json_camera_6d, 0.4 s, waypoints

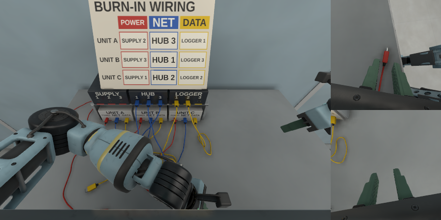R 384 50 422, -10 41 90, 94 -26 23, 30. L 107 302 392, 46 72 52, -37 69 -62, 25. Base. Head 0 48. Camera 546, 0 -67 -74
{"right": {"position": [0.384, 0.050, 0.422], "rotation": [-0.327, -0.872, 0.363, 0.939, -0.259, 0.225], "gripper": 0.030}, "left": {"position": [0.107, 0.302, 0.392], "rotation": [0.806, -0.087, -0.585, -0.375, 0.691, -0.619], "gripper": 0.025}, "base": [0.000, 0.000, 0.000], "head": [0.001, 0.837]}

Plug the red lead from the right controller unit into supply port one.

{"right": {"position": [0.384, 0.050, 0.422], "rotation": [-0.327, -0.872, 0.363, 0.939, -0.258, 0.225], "gripper": 0.030}, "left": {"position": [0.125, 0.333, 0.418], "rotation": [0.812, -0.099, -0.575, -0.357, 0.695, -0.624], "gripper": 0.025}, "base": [0.000, 0.000, 0.000], "head": [0.000, 0.837]}
